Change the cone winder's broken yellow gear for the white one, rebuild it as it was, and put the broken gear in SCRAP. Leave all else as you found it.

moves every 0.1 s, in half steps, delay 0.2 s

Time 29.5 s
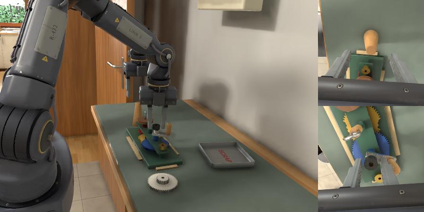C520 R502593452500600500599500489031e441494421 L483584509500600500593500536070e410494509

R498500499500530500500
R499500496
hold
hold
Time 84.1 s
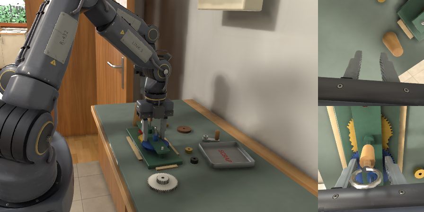C520 R500605457500600500594500535048e450496422 L489584521500600500453500412032e431491482

R498498499502500500494
hold
R500498498500500500494
hold
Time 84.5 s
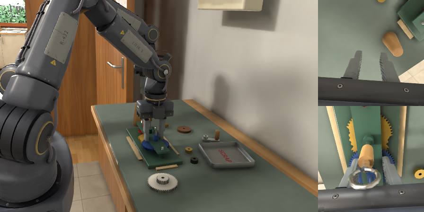C520 R500605457500600500594500535040e450496422 L489584521500600500453500412032e431491482

hold
R498496499
R498488499
R498474499
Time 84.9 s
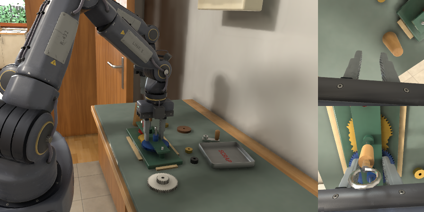C520 R500605457500600500594500535040e450496422 L489584521500600500453500412032e431491482

R500456498
R500440498 L499498494
R500426498 L499496480502502500500
R502422493 L500496461502506500500
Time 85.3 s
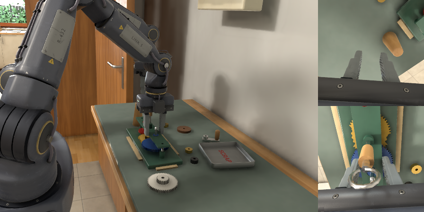C520 R500597457500600500594500535040e448493418 L489584521500600499453500412032e430491482

R517444469 L502496435500510500500
R535472442 L505498416500510500500
R551498419e527492470 L506498403500510500500
R559510408 L505500398500512500500
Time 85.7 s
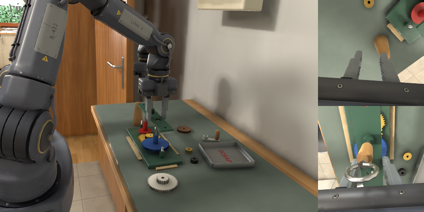C520 R504585451500600500594500535040e447489411 L490583509500600500448500415032e428489477

R560520404 L505504398500512500500
R560524402 L506510401500512500500
R560526402 L505522414500512500500
R560528404 L503534431500510500500
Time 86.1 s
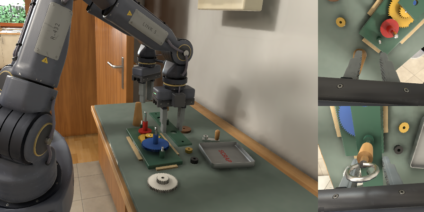C520 R516589432500600500594500535040e456489404 L491585489500600500441500419032e426487469

R561530406 L498554461
R559534408 L498568486
R558536411 L498568500
R552538414 L498556500
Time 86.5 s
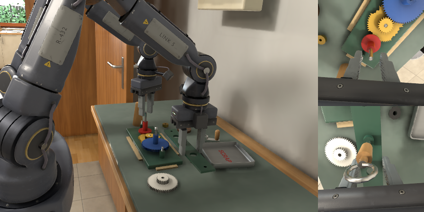C520 R529596411500600500594500535040e467491399 L492595479500600501438500422032e431490464

R548540422 L498540500
R541540434 L498526500
R530540449
R520540466 L496504501
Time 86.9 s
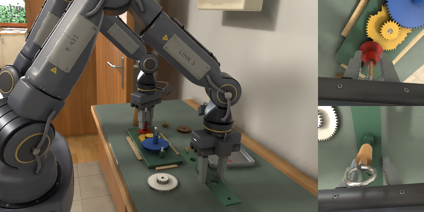C520 R541606393500600500594500535040e479496394 L492605479500600501438500422032e436493464

R508532483
R501522496
R498512500
R498506500
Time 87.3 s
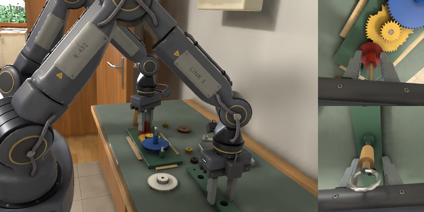C520 R543613390500600500594500535040e485501393 L492606479500600500438500422032e436493464

hold
hold
R496498501
hold
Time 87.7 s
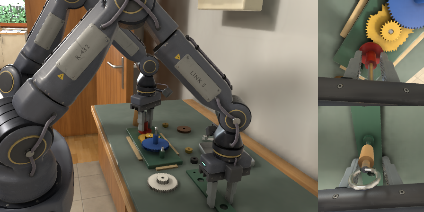C520 R543614390500600500594500535040e486501393 L492606479500600500438500422032e436493464

hold
R498498500
hold
hold
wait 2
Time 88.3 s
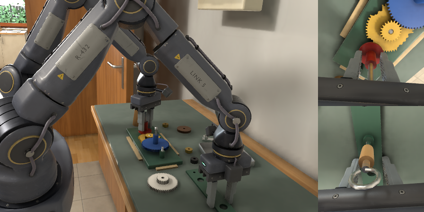C520 R543614390500600500594500535040e486501393 L492606479500600500438500422032e436493464

R498498500500500500514 L496500501500502498494
hold
hold
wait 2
L498498500500500500494
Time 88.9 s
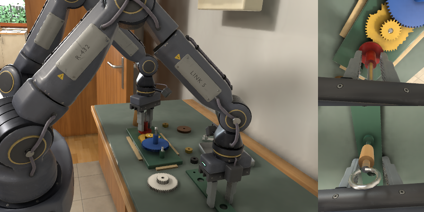C520 R543614390500600500594500535051e486501394 L491606480501600500437500422026e436493465

hold
L498498500500500500494
hold
L498500500500500500494
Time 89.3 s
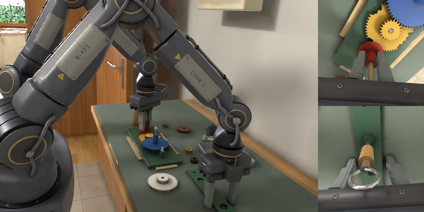C520 R543614390500600500594500535054e486501394 L492606480500600500437500422017e436493465

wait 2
R498496500 L498496500
R498478500 L498484500
R498452500 L498466500
R498424500 L498442500
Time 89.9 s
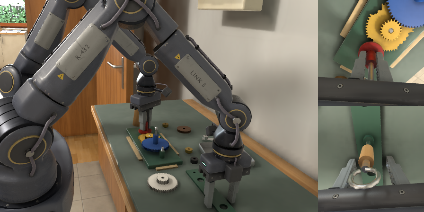C520 R543612390499600500594500535054e485500393 L492605480500600500437500422017e435493465

R498404500 L498422500
R498392500 L498406500
R495394503500500500494 L497402503
R480424526e456476499 L488420524
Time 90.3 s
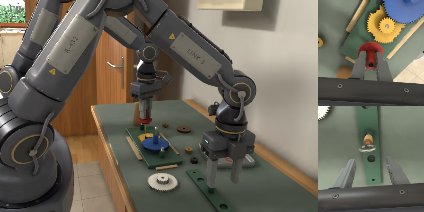C520 R543594390500600500594500535054e476493390 L492590480500600500437500422017e427488465

R462458553 L479444549
R446484580500500500494 L470464576
R438498590 L465476589
R435506593500498500494 L460484595
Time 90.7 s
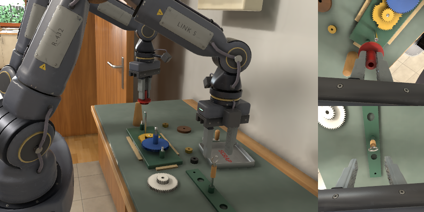C520 R536583400500600500594500535042e467489391 L488577489500600500437500422017e419485470

R434510595 L460490595
R435514593500500500496 L463498588
R436516591 L466504579
R437518592 L474508567
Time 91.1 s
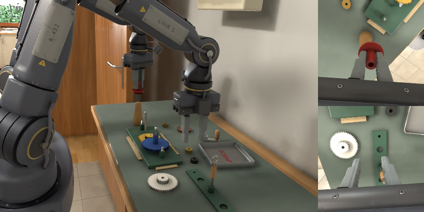C520 R523585420500600500593500536032e459487397 L481575508500600500437500422017e415484478

R435520593 L478512551
R438522588 L486516533
R438528588 L492516517
R447534574 L497510505
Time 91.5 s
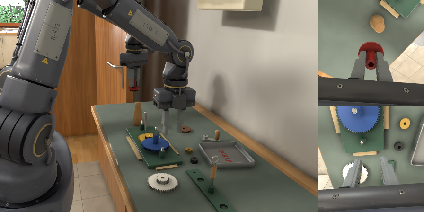C520 R510590440500600500594500535032e452489407 L476577520500600500437500422017e415485483

R457540558 L498502499
R475548533
R492552510
R500544498
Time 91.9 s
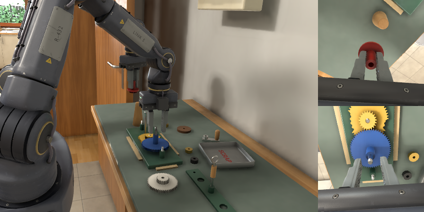C520 R502598453500600500594500535032e450493416 L476579521500600500437500422017e416485483

R499528496
R497514497
hold
hold
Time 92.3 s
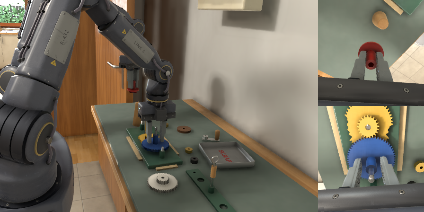C520 R501605453500600500594500535032e452495419 L476579521500600500437500422017e416485483

hold
hold
L500498498
L501498496
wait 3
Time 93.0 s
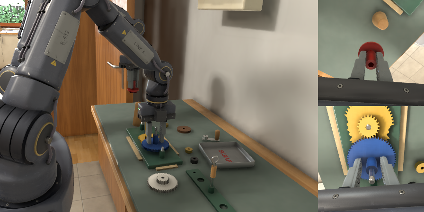C520 R502605453500600500594500535032e452495419 L476579521500600500437500422017e416485483

R500500498
R501500498500500500494
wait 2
R498500499500500500494
hold
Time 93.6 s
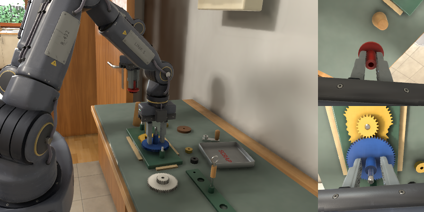C520 R502605452500600500594500535026e452495419 L476579521500600500437500422017e416485483

R498498499500500500494
R500498498
R500498498500500500494
hold
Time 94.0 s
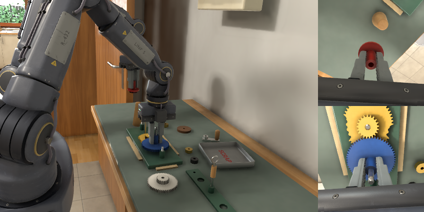C520 R502606453500600500594500535018e452495419 L476579521500600500437500422017e416485483

hold
R500496498
R500486498
R498470499e488492493
R498448499e481484484
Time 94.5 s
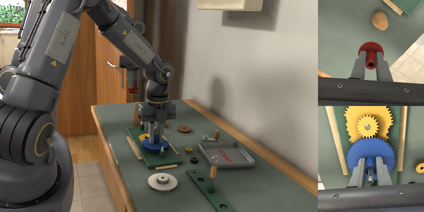C520 R502605453500600500594500535017e452495419 L476579521500600500437500422017e416485483

R498432499e479480474
R500416498e479476468
R505414495e483478467
R529438482
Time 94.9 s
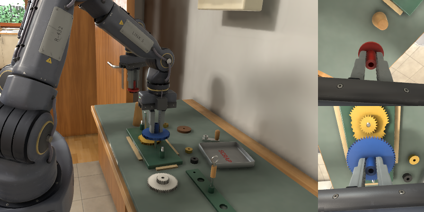C520 R502592453500600500594500535017e448491414 L476579521500600500437500422017e416485483

R559472464
R582502450
R595516443
R597526442
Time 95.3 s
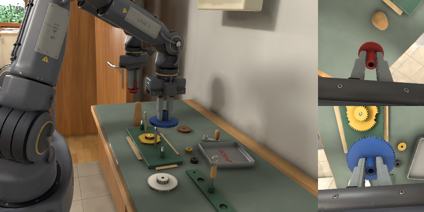C520 R513584446500600500594500535017e453490410 L476579521500600500437500422017e416485483

R601530441
R597532444
R595534445
R593536445
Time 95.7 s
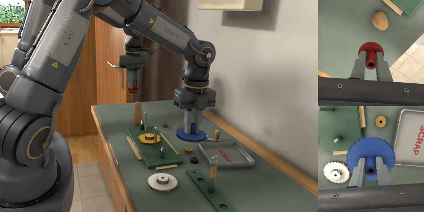C520 R533590434499600500594501535017e468496410 L476579520500600500437500422017e416485483

R591540446
R582540450
R574540456
R557538465
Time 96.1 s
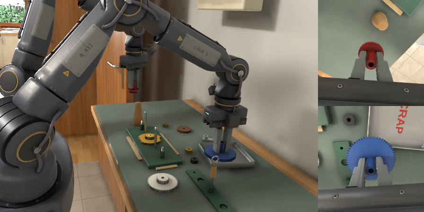C520 R552599423499600500594501535017e484506408 L476579520500600500437500422017e416485483

R539538476
R519528487
R505520495
R498512500
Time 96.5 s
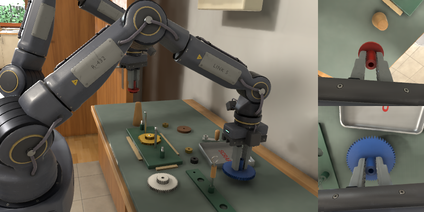C520 R562607418500600500594500535017e492513407 L476579520500600500437500422017e416485483

R498508500
hold
R498500499
hold
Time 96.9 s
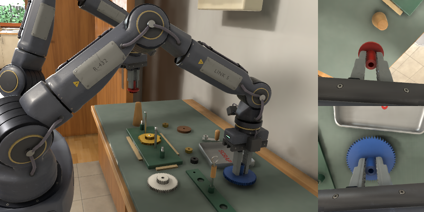C520 R562609418500600500594500535017e493514407 L476579520500600500437500422017e416485483

hold
hold
hold
R498498500500500500515
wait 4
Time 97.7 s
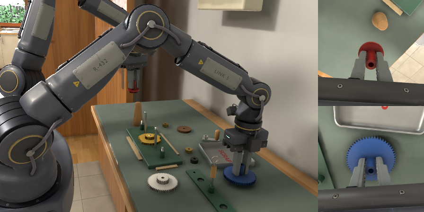C520 R562609418500600500594500535027e493514407 L476579520500600500437500422017e416485483

hold
R498480499
R498446499
R487424505502500500518
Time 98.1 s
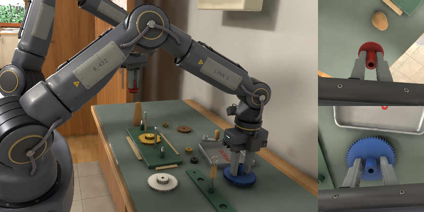C520 R562608418500600500594500535032e492514407 L476579520500600500437500422017e416485483

R468426521
R446442539
R427456554e440462524
R416470559498500500500e435464527
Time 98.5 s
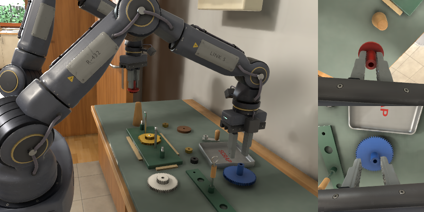C520 R556594422500600501594500535048e485505406 L476579520500600500437500422017e416485483

R411478562
R413486562
R411490562
R409494563
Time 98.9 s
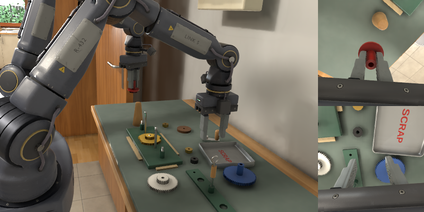C520 R539589435500600500594500535050e471498411 L476579520500600500437500422017e416485483

R411496562
R413500562
R411504564
R411510562
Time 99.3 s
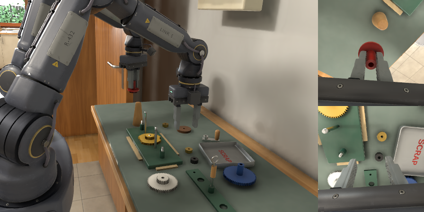C520 R520588449500600500594500535050e459494414 L476579520500600500437500422017e416485483

R413514562
R421524555
R431536546
R454546530
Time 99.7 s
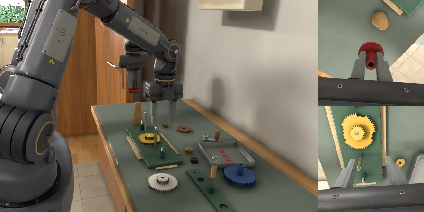C520 R502592462500600500594500535050e449495420 L476579521500600500437500422017e416485483

R479550514
R494550501
R499542496
R499532496
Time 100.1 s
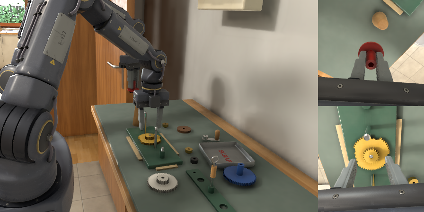C520 R496602467500600500594500535050e448498425 L476579521500600500437500422017e416485483

R500522498
R500514498
hold
hold
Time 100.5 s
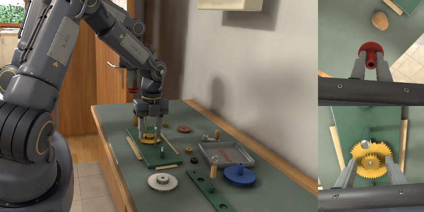C520 R496608467500600500594500535050e449500427 L476579521500600500437500422017e416485483

hold
R500498498500500500494
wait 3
R499500496500500500494
hold
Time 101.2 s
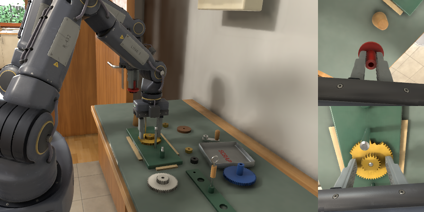C520 R497608467500600500594500535044e449500427 L476579521500600500437500422017e416485483

R500498498502500500494
hold
R498498499500500500494
hold
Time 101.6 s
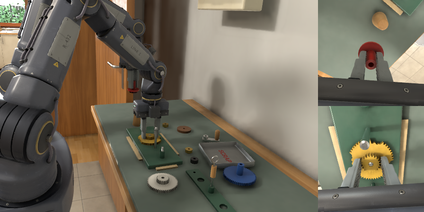C520 R497608467500600500594500535034e449500427 L476579521500600500437500422017e416485483

R500500498500500500494
hold
R500492498500500500494
R500482498
R500462498
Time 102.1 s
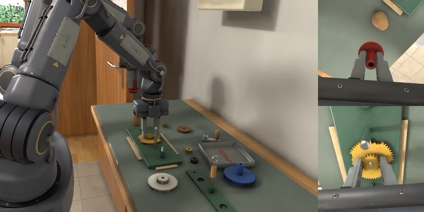C520 R497608467500600500594500535030e449500427 L476579521500600500437500422017e416485483

R500444498
R500428498
R498416499
R513424493
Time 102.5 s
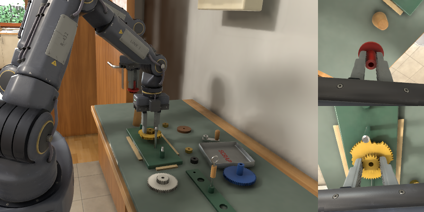C520 R497599467500600500594500535030e447496423 L476579521500600500437500422017e416485483

R538448486
R567478479e533510502
R587494476
R596504473
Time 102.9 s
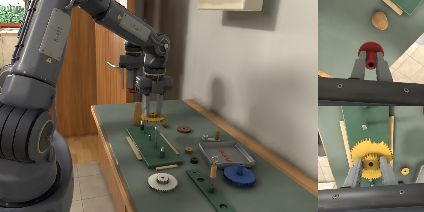C520 R502586465500600500594500535030e449494419 L476579521500600500437500422017e416485483

R596510471
R596514471
R596516471
R598520471
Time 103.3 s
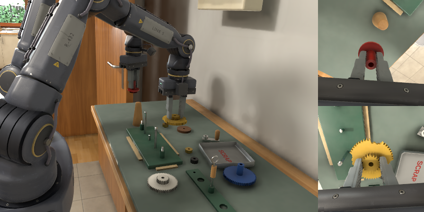C520 R522587460499600500594501535030e462500421 L476579521500600500437500422017e416485483

R594522472
R590524473
R583524477
R571526480
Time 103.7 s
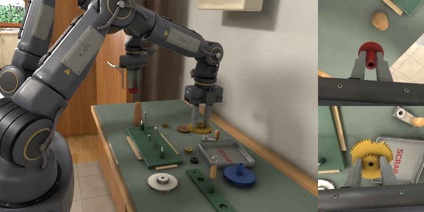C520 R542592454499600500594501535030e477510421 L476579521500600500437500422017e416485483

R555524482
R538522488
R523518492
R511514495
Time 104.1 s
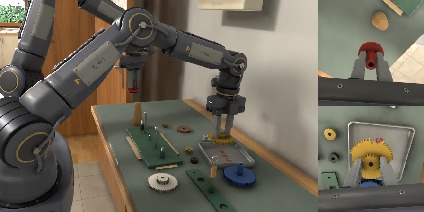C520 R556597450499600500594501535030e487519420 L476579520500600500437500422017e416485483

hold
hold
R498500499
hold
